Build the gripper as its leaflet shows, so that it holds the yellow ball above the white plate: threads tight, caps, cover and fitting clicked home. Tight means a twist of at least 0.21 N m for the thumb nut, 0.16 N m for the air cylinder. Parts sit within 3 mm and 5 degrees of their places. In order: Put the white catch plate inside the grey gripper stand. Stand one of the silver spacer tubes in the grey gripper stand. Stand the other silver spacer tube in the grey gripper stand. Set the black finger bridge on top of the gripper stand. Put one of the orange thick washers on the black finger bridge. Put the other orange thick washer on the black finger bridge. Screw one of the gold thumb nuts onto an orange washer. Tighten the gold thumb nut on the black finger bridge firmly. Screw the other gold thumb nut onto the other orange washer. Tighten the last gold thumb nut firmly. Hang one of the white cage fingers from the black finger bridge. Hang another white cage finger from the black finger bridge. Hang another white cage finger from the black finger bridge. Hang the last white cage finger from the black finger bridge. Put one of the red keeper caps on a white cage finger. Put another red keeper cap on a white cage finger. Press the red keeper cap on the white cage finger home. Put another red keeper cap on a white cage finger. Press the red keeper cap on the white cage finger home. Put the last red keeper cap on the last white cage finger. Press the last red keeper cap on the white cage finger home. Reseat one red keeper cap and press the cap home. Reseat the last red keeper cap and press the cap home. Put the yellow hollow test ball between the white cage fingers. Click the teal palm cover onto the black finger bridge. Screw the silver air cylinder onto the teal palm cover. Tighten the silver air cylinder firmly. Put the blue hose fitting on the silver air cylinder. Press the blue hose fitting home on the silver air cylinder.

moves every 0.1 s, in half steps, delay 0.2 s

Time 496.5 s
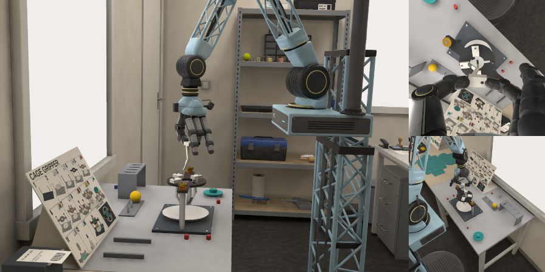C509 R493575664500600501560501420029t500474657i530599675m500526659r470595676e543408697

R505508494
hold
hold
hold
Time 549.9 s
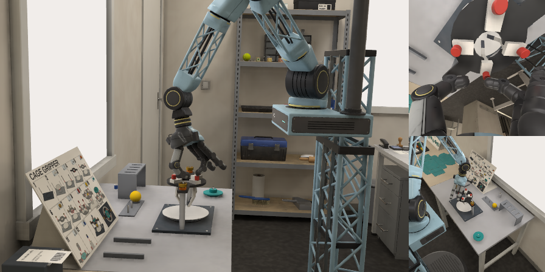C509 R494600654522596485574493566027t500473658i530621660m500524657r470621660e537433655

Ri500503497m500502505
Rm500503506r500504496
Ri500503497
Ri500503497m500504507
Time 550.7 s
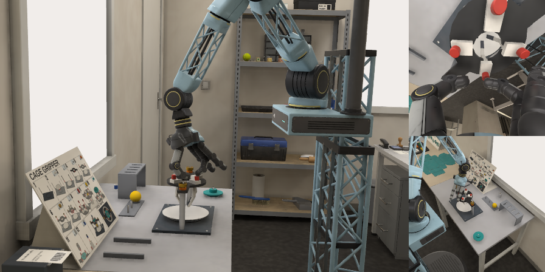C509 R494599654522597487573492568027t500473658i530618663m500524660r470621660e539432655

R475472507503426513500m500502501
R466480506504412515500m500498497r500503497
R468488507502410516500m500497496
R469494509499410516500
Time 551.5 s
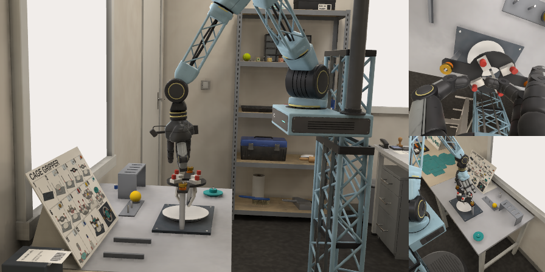C509 R482594657506600503468499595029t500473658i530619662m500525661r470619662e540426661

R479512509493450508500r500506494
R490508503495474504500
hold
R500500500498500501500
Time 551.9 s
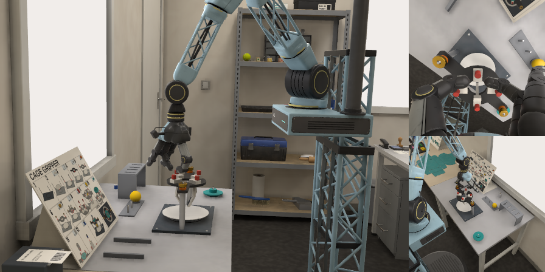C509 R477596658500600500434500575029t500473658i530619662m500525661r470618662e534425670

hold
hold
R501510504
R502520506
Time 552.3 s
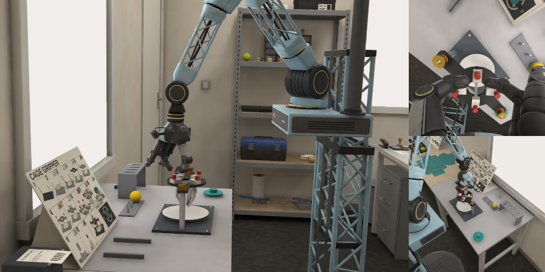C509 R477596658500600499434500575029t500473658i530619662m500525661r470619662e534425670

R501526504
R501522502
R501518502
R500514500
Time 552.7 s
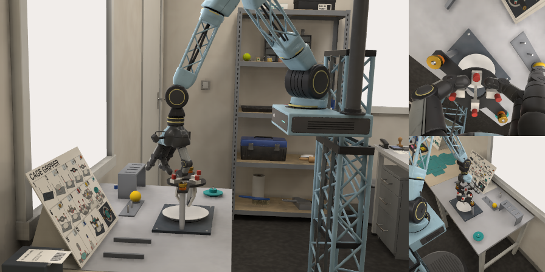C509 R478601659500600499434500575029t500473658i530619662m500525661r470619662e531428670

R500508500
hold
hold
R498500501
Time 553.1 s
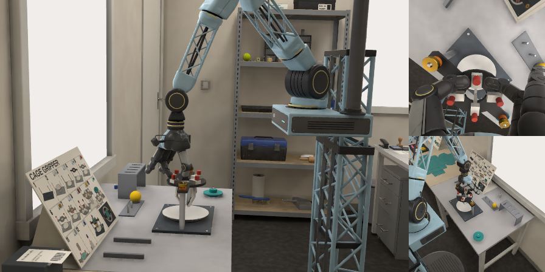C509 R478603659500600499434500575029t500473658i530619662m500525661r470619662e529429670

hold
hold
Rt500503500m500496500
Rt500505500m500494500
hold
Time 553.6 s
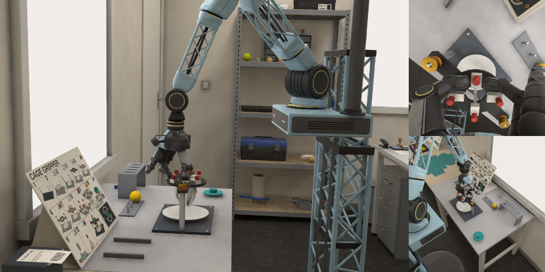C509 R478603659500600499434500575028t500473658i530619662m500525661r470619662e529429670

Rt500504500m500494500
Rt500503500m500494500
Rt500503500m500494500
Rt500504500m500494500
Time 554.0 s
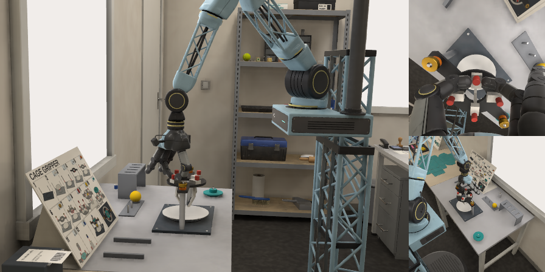C509 R477603659500600499434500575015t500478658i530619662m500517661r470619662e529429670

Rt500500499m500499499
Rt500505496i500504497m500490493r500504497
Rt500511493i500501500m500480487r500501500
Rt500516490i500496503m500475483r500496503
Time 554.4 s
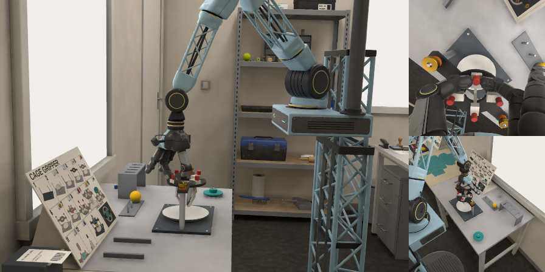C509 R477603659500600499434500575011t500480658i530619662m500515660r470619662e529429670

Rt500515491i500492507m500476485r500492507
Rt500516492i500492506m500476485r500492506
Rt500515492i500495504r500495504
Ri500495503r500495503
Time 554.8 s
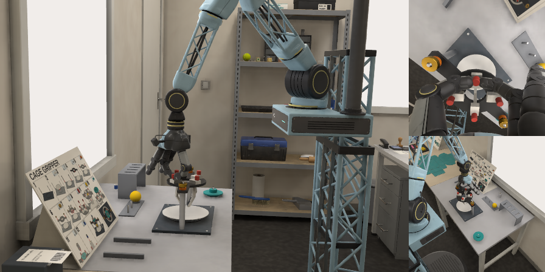C509 R478603659500600499434500575008t500481656i530612667m500513659r470612667e529429670

hold
hold
hold
R500498500
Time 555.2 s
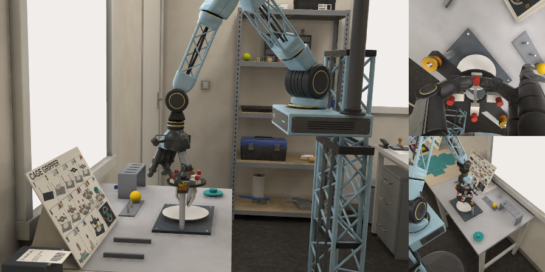C509 R478603659500600499434500575008t500481657i530602674m500513659r470602674e529429670

R500496500
hold
hold
hold
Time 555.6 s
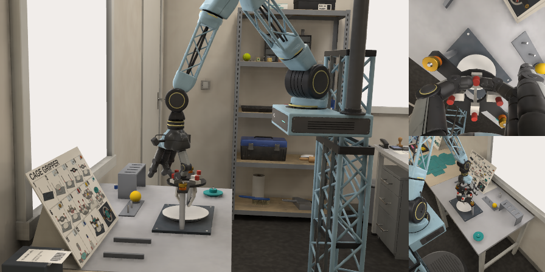C509 R478602659500600499434500575008t500481657i530601674m500513659r470601674e529429670

R500486500
R500472500
R503464500
R501468502
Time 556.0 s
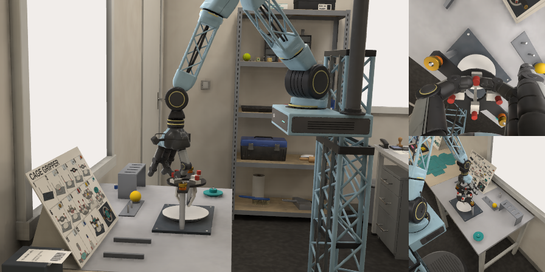C509 R477599659499600499434500575008t500481657i530601674m500513659r470601674e531427670

R500480500
hold
hold
hold
